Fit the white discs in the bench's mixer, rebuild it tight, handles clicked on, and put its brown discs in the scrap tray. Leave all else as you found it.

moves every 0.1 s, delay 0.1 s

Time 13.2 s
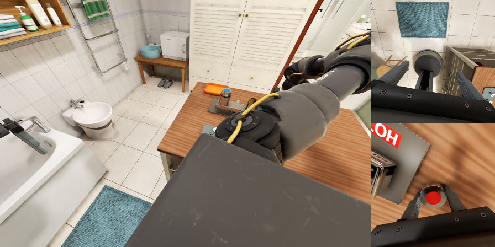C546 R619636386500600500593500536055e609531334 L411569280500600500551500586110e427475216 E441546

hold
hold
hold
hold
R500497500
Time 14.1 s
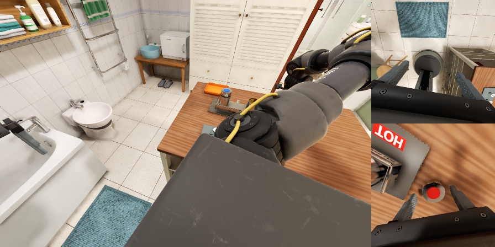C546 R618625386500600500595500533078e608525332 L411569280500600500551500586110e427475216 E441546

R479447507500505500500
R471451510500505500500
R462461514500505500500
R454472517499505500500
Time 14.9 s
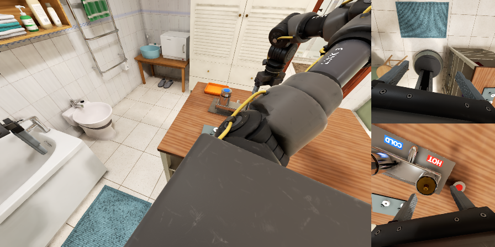C546 R590605397500600500598500520078e600515339 L411569280500600500551500586110e427475216 E441546

R495533502
R500531500
R500520500
R500508499
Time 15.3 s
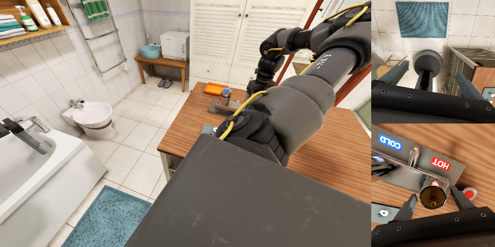C546 R589617397500600500598500519078e600522342 L411569280500600500551500586110e427475216 E441546

hold
hold
hold
hold
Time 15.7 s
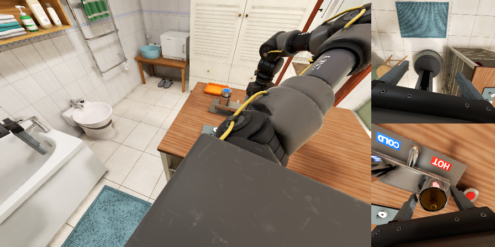C546 R589617397500600500598500520078e600522342 L411569280500600500551500586110e427475216 E441546

R500500500500500500460
R499500500500500500460
R499499500500500500460
R500499500500500500460
R500499500500500500490
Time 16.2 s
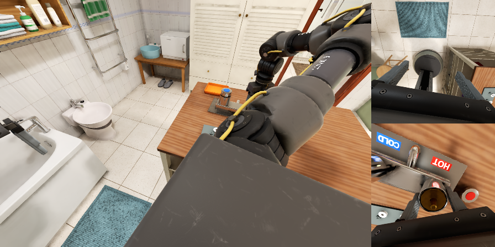C546 R589617397500600500598500520057e600522342 L411569280500600500551500586110e427475216 E441546

R500500499500500500490
R500497499500500500490
R500485500
R500469500
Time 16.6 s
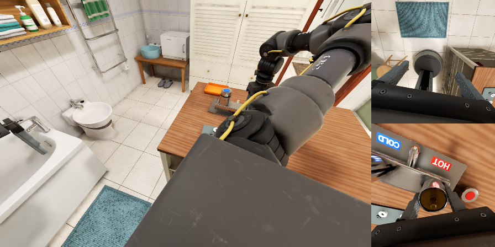C546 R589615397500600500598500520057e600521341 L411569280500600500551500586110e427475216 E441546

R500453499
R498445498e490468488
R489449494
R477462489
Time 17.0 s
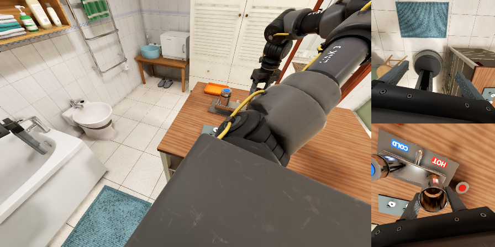C546 R588596397500600500598500519057e597509337 L411568280500600500551500586110e427475216 E441546

R465487483
R458510479
R458530479
R461540481
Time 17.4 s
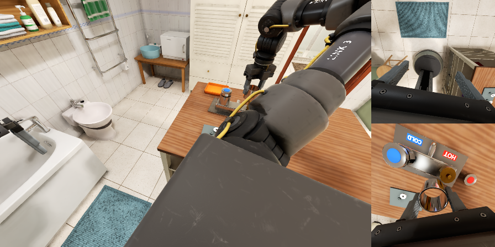C546 R573597389501600500598499519057e598510336 L411568280500600500551500586110e427475216 E441546

R468547484
R474552487
R481554490
R488552493
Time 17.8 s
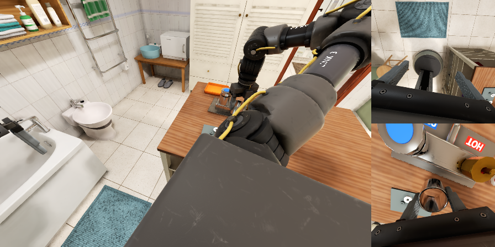C546 R561619383500600500598500519057e599520343 L411568280500600500551500586110e427475216 E441546

R493543496
R498530498
R500514500
hold
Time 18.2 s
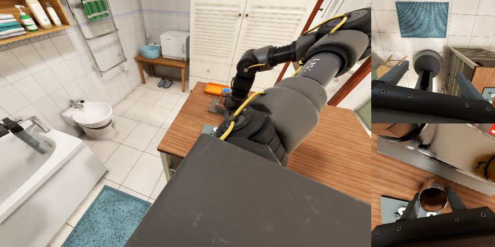C546 R560630383500600500598500519057e597527347 L411568280500600500551500586110e427475216 E441546

hold
hold
hold
R500500500500500500516
hold
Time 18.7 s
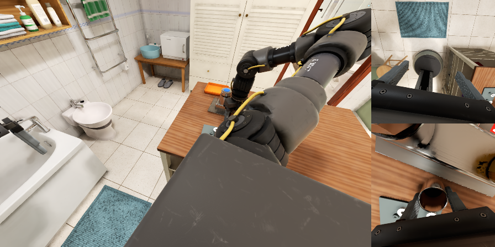C546 R560630383500600500598500519057e597527348 L411568280500600500551500586110e427475216 E441546

hold
hold
R500492499
R500479499
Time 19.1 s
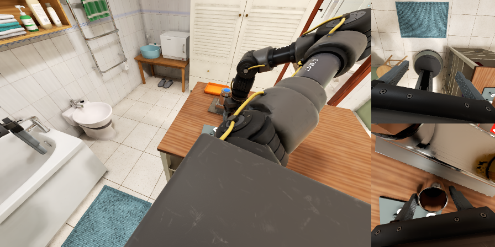C546 R560630383500600500598500519073e598526348 L411568280500600500551500586110e427475216 E441546

R503464501500502500500
R508453504500506500500
R517451508500509500500
R526453513500511500500
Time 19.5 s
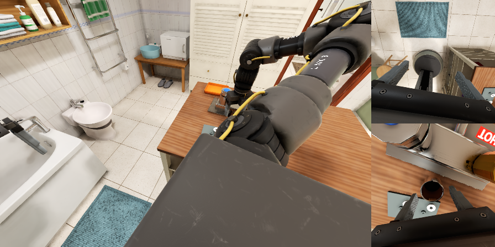C546 R562615384500600500599500515073e599518341 L411568280500600500551500586110e427475216 E441546

R535462517500511500500
R541469521500512500500
R544481522500511500500
R544496522500511500500
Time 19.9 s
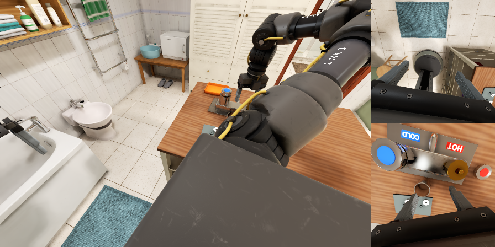C546 R576601391500600500600500499073e599512336 L411568280500600500551500586110e427475216 E441546

R536517517500510500500
R523537511500509499500
R511545506500506499500
R503541502
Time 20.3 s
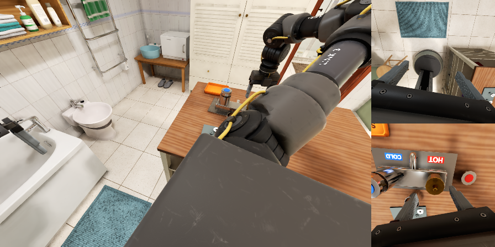C546 R588609397500600500599500486073e600519340 L411568280500600500551500586110e427475216 E441546

R500528500
hold
hold
hold
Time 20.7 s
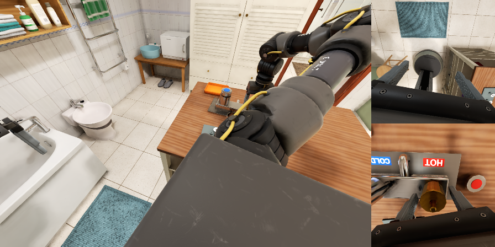C546 R589618397500600500599500485073e600523342 L411568280500600500551500586110e427475216 E441546

R500500500
R500501500500500500460
R500500500500500500460
R499499500500500500460
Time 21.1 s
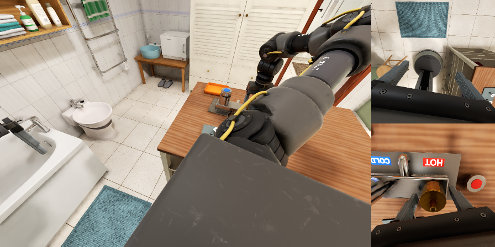C546 R589618397500600500599500485073e600523342 L411568280500600500551500586110e427475216 E441546

hold
R500500499500500500460
R500500499500500500490
R500500499500499500490
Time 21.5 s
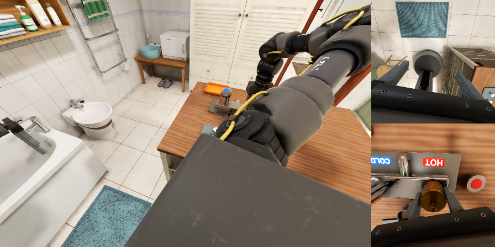C546 R589618397500600500599500485050e600523342 L411568280500600500551500586110e427475216 E441546

R500500499500494500490
R500500499500486500500
R500500499500475500500
R500500499500466500500
R500500499500456500500
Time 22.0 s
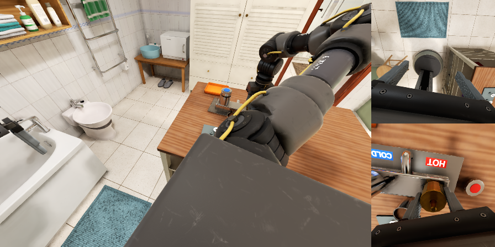C546 R589618397500600500600500507050e599521342 L411568280500600500551500586110e427475216 E441546

R500500499500448500500
R500500499500443500500
R500500499500443500500
R501500499500443500500
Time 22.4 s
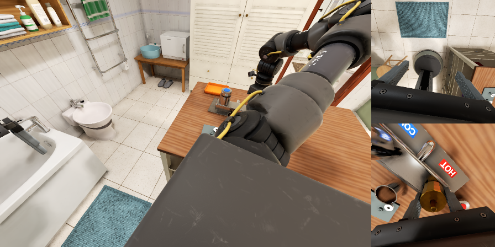C546 R589618397500600500572500569050e596516343 L411568280500600500551500586110e427475216 E441546

R501500500500442500500
R501500500500443500500
R501500500500443500500
R501500500500443500500
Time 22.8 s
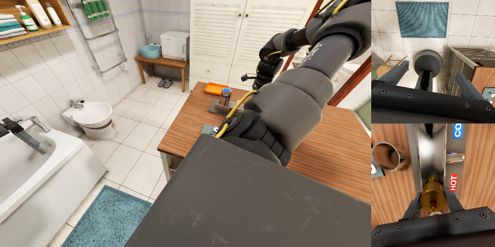C546 R589618397500600500503500600050e592511345 L411568280500600500551500586110e427475216 E441546

R501500500500442500500
R501500500500443500500
R501500501500443500500
R501500501500443500500
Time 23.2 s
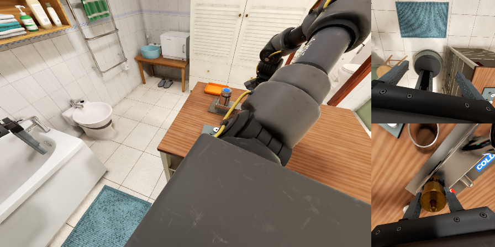C546 R589618397500600500432500573050e587507347 L411568280500600500551500586110e427475216 E441546

R501500501500443500500
R501500501500443500500
R501500501500443500500
R501500501500443500500
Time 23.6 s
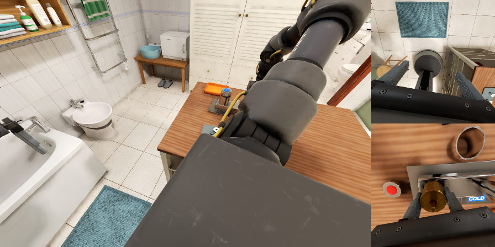C546 R589618397500600500400500505050e582504349 L411568280500600500551500586110e427475216 E441546

R500500501500443500500
R500500501500442500500
R500500501500443500500
R500500501500443500500
